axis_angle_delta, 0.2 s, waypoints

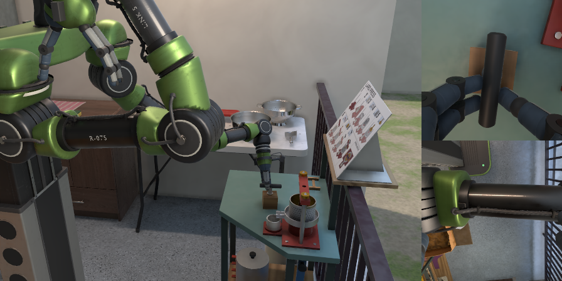R 237 -243 1570, 0 0 -100, 100 0 0, 126, tips 0 -75 146, 12 74 147, -12 74 147. L 552 585 900, 14 2 -99, 16 -99 0, 11, tips 0 13 145, 12 -16 147, -12 -15 146. Base. Camera 631 -930 1762, -19 90 -40, 98 20 -1

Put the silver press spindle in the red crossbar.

right position: 0.0 0.0 0.0
left position: 0.0 0.0 0.5; gripper: 0.0; thumb: 0.0 -2.2 -1.2; index: 0.0 1.8 -0.7; middle: 0.0 1.7 -0.7
base: 0.0 0.0 0.0
